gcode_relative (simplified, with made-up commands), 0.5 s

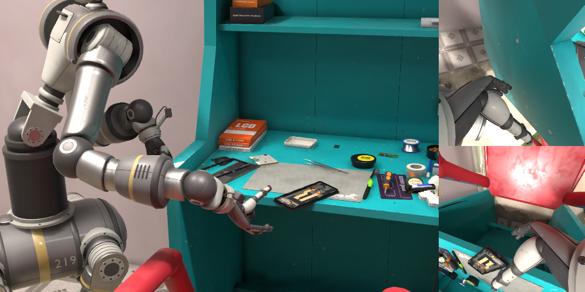R 448 -620 754, 98 17 0, 0 0 -100, 81, tips 13 -10 103, 19 89 104, 5 89 105, -8 34 55, -18 33 50. L 356 -233 726, -15 -90 -41, -48 -30 83, 81, tips 13 10 103, 18 -89 104, 3 -89 105, -11 -90 102, -24 -88 86. Camera -230 -1834 1407, 39 86 -34, 90 -43 -3

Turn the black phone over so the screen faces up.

T1 G91 G1 X19.7 Y3.4 Z-0.1 A0.0 B0.0 C0.0 S53.7
T1 M100 (thumb) 0.1 16.8 0.7
T1 M100 (index) 0.5 -13.9 0.5
T1 M100 (middle) 0.4 -16.7 0.0
